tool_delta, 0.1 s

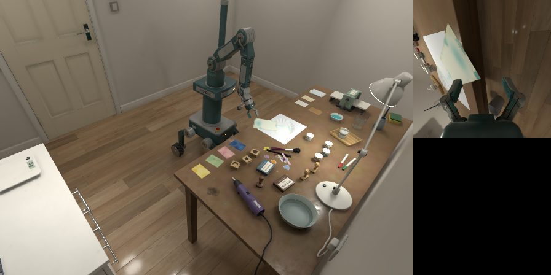R 364 940 1349, 41 75 -52, -47 66 59, 68. Base. Camera 946, 2 65 76, 100 -3 0

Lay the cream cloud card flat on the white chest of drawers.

R500502508529501499489 B500500500
